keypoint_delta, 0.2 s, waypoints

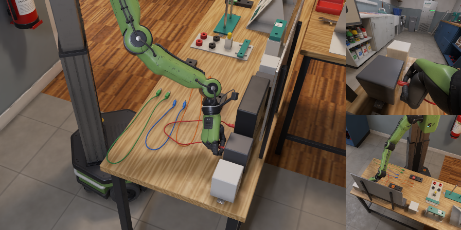R 172 1004 828, 41 90 -12, -42 7 -90, 0, tips 13 36 104, 19 56 107, 7 45 63, -10 43 56. Base. Camera 1042, 0 71 71, 100 0 0

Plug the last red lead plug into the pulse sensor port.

R502500499502500506498500498t500502499i500498499m500499501r501500501 B500500500
